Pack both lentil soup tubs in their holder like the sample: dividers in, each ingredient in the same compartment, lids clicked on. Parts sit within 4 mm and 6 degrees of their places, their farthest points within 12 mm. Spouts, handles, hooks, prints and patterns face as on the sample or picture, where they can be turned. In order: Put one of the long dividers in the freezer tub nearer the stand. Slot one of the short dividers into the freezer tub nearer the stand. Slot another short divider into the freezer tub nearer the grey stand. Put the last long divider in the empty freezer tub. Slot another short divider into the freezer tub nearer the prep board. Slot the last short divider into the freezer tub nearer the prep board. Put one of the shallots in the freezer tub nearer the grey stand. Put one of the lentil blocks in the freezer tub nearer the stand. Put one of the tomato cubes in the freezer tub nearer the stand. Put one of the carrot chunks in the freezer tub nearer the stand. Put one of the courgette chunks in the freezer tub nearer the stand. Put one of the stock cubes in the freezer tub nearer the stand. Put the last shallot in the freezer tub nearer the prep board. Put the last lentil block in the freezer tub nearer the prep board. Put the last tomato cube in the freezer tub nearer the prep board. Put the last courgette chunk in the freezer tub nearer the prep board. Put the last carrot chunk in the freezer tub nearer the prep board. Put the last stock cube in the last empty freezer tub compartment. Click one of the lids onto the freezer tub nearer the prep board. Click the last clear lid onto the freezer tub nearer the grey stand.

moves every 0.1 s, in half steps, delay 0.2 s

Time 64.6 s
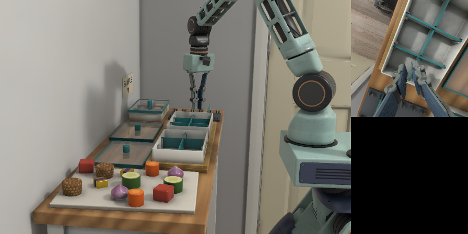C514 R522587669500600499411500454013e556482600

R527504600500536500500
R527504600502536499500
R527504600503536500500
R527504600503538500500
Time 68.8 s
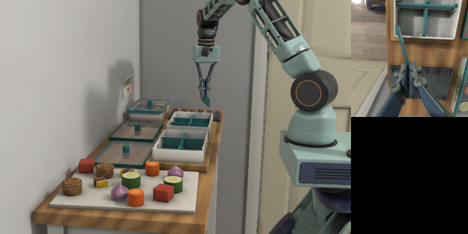C514 R527582686499600502402500479002e554486608

R474500394500466500500
R473502392500464500500
R475500395500466500500
R475500395500466500500
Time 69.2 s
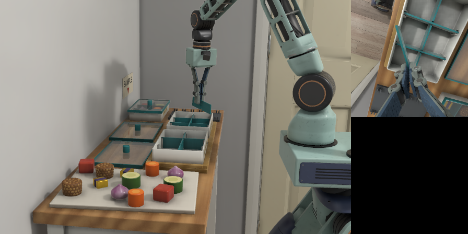C514 R521582662498600503412500453002e562476593

R474502394500466500500
R473502392498466501500
R474500394498466501500
R474500394498466501500
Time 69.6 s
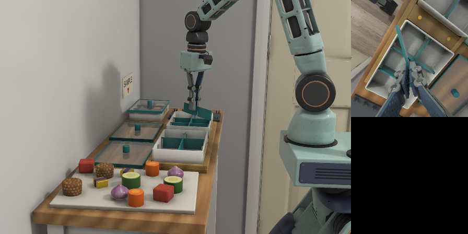C514 R515582639497600503427500432002e571471583

R474502394500466500500
R474502394500466500500
R474500394498464501500
R474500394498464501500
